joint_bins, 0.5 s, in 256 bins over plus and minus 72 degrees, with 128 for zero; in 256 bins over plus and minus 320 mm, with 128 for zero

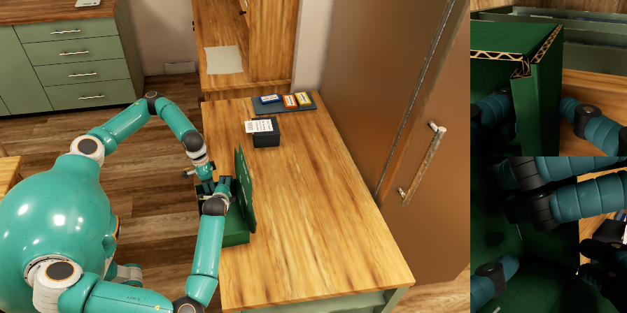R joints 95 41 -56 100 75 -48 -3, 551 128 916, 24 77 -59, 7 59 80, 50, tips 0 -34 145, 12 33 146, -12 33 146. L joints 97 75 -60 120 87 -77 -21, 498 161 873, 21 -19 -96, 2 98 -19, 15, tips 0 17 145, 12 -14 145, -12 -16 146. Torso joints 376. Base. Camera 490 -683 1898, 8 70 -71, 99 -14 -3

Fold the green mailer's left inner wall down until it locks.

128 127 128 127 128 128 128 101 128 128 128 128 128 128 128 128 128 128 129 128 128 128 128 127 12 128 125 127 128 130 127 128 129 127 128 128 128 128
